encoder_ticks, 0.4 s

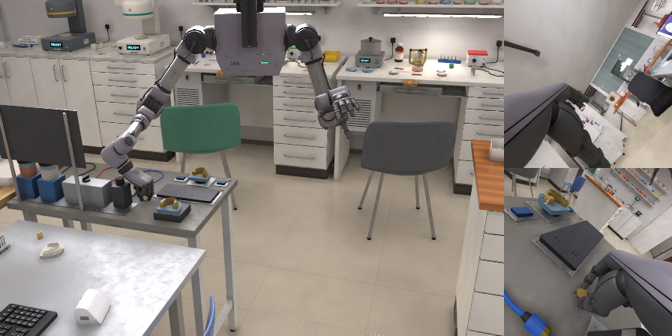R joints 0 38 82 75 -83 -92, 359 -422 12, 0 0 -100, 12 99 0, 6, tips 15 30 125, 21 58 126, 5 44 74, -11 40 66, -27 37 59. L joints 0 18 125 0 -35 0, 559 337 376, 80 19 -57, -60 25 -76, 96, tips 15 12 123, 26 -105 124, 5 -106 125, -16 -106 122, -40 -102 103. Torso joints 719. Base. Camera 2202 135 958, -91 -6 -40, -6 100 -3
2044,2475,2979,2905,1099,997,6,15,30,125,21,58,126,5,44,74,-11,40,66,-27,37,59,2048,2251,3471,2048,1649,2043,96,15,12,123,26,-105,124,5,-106,125,-16,-106,122,-40,-102,103,719,0,0,2048

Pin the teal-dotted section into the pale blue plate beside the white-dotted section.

2042,2480,2985,2914,1099,1002,0,16,42,122,20,51,123,5,44,69,-11,40,61,-27,37,56,2048,2250,3471,2048,1648,2043,96,15,12,123,26,-105,124,5,-106,125,-16,-106,122,-40,-102,103,718,0,0,2048
